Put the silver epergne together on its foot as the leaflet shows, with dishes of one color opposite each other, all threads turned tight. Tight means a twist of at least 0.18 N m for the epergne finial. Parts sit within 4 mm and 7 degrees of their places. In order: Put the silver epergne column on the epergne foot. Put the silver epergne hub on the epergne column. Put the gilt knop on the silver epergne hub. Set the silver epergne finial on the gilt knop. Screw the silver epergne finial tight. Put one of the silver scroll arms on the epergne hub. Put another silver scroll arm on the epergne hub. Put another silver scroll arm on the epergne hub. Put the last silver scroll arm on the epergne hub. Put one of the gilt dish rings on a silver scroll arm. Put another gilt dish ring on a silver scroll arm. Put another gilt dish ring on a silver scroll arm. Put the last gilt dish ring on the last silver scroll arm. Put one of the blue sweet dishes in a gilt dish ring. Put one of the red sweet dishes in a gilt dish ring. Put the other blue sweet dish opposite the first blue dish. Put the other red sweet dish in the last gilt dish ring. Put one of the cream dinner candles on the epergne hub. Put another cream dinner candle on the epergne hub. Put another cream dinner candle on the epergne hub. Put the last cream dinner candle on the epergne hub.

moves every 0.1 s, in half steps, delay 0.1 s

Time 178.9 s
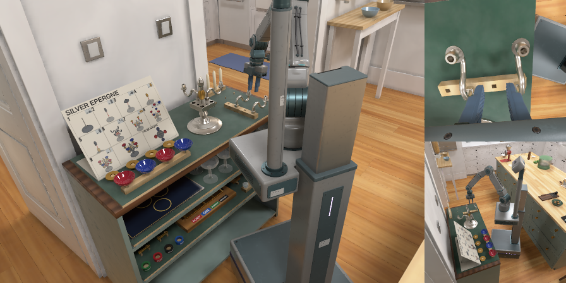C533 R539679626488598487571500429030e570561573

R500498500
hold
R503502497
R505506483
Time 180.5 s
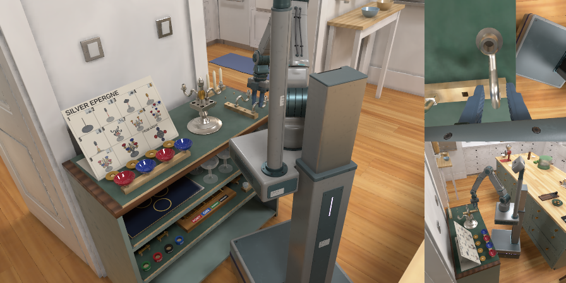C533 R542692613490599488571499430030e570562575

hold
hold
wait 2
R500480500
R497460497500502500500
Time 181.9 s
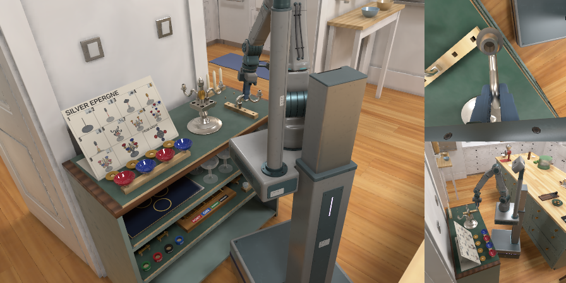C533 R523670592486599498511500401011e560547542

R415458459499566499500
R410458468499566499500
R406458478500568500500
R403460487500570500500
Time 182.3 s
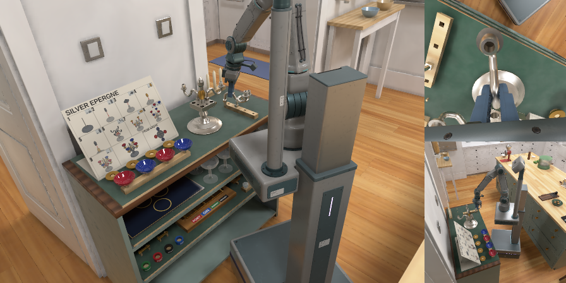C533 R507663586487599503471499404011e557545535

R406464492500568500500
R415472495500562500500
R443496496499542501500
R472520498
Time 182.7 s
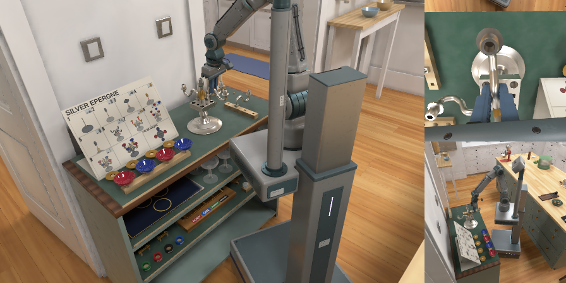C533 R489656585491599509432501427011e552546535

R493522502500504500500
R500510500500502500500
hold
hold
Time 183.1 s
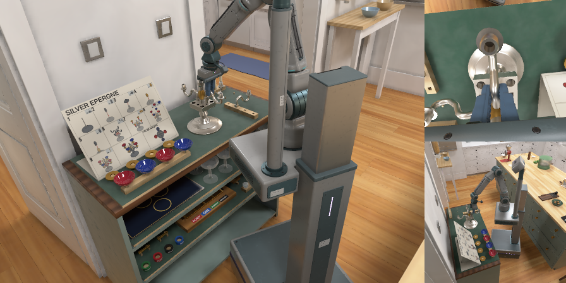C533 R487660585491599509429500430011e549547539

hold
hold
R501502501
R501506501501498499500
R501510501
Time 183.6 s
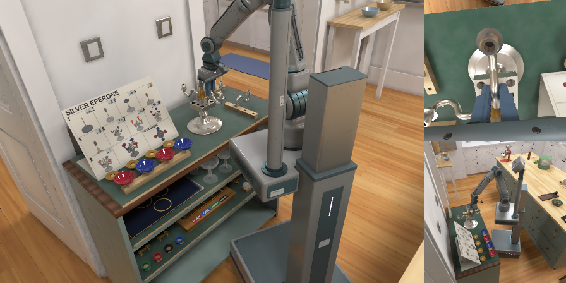C533 R487660585491599509429500430011e549547539

R500512500
R500512500
R500512500
R501512501
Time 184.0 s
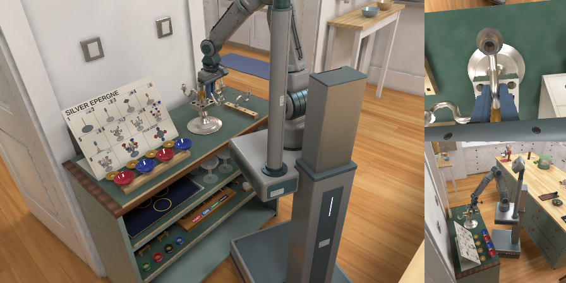C533 R487662585491599510430501429011e548547540

R501512501
R500512500
R500512500
R500510500
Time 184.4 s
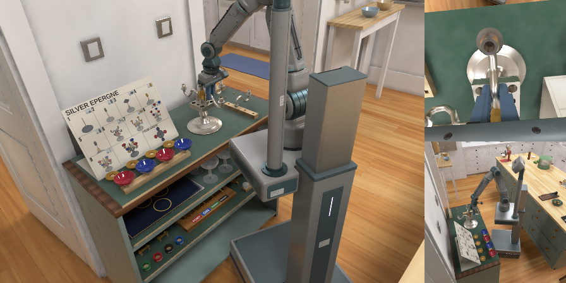C533 R487665585491599510429501429011e547548542

R503506500
R500500500
hold
R500498500
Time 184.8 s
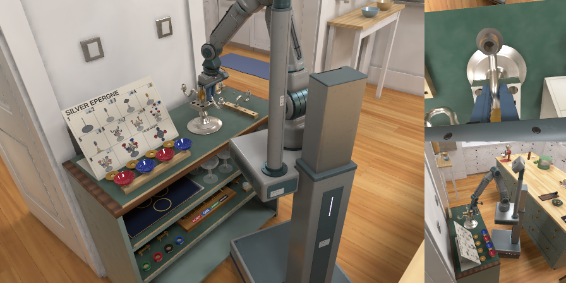C533 R487666585491599510429501429011e546548542

hold
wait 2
R500500500500500500519
hold
hold
